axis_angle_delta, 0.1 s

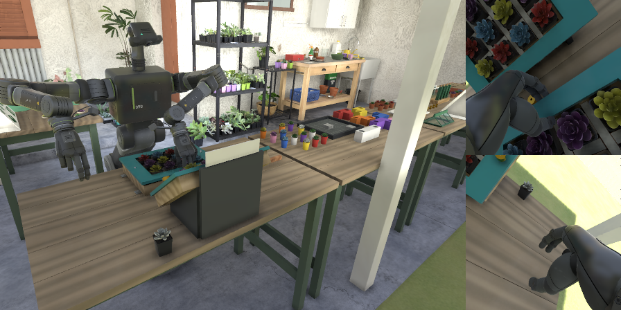R 550 -420 162, 0 0 -100, 100 0 0, 57, tips 15 11 125, 24 82 125, 6 83 126, -10 40 66, -21 39 60. L 543 -51 65, -8 -1 -100, -100 1 8, 33, tips 15 -22 125, 24 -69 125, 6 -69 124, -10 -43 55, -22 -42 51. Base. Camera 1520 -559 627, -72 56 -41, 61 80 3

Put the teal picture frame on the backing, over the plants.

right position: 0.0 0.0 0.0; thumb: 0.0 0.0 0.0; index: 0.0 0.0 0.0; middle: 0.0 0.0 0.0; ring: 0.0 0.0 0.0; little: 0.0 0.1 0.0
left position: -0.1 0.1 -0.5; rotation: 0.03 1.00 -0.03 0.5; gripper: 1.8; thumb: 0.3 -4.0 -1.6; index: -0.3 2.0 -0.6; middle: 0.0 1.7 -0.7; ring: 0.0 0.0 0.0; little: 0.1 0.1 0.1
base: 0.0 0.0 0.0
